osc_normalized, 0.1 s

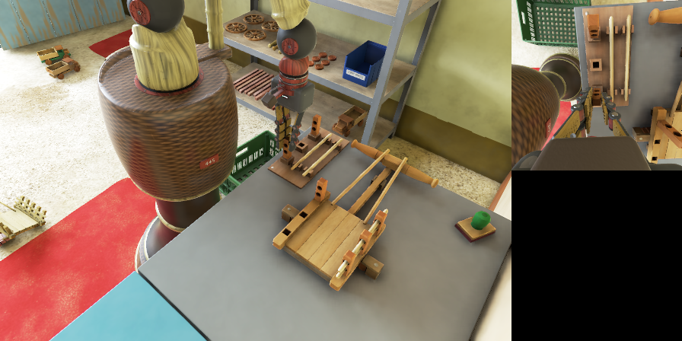R 339 162 74, 0 0 -100, 98 19 0, 16. Base. Camera 856 -344 689, -56 43 -71, 61 79 0

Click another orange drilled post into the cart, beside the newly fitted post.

[0.004, 0.002, 0.039, 0.000, 0.000, 0.000, 0.99, 0.000, 0.000, 0.000]
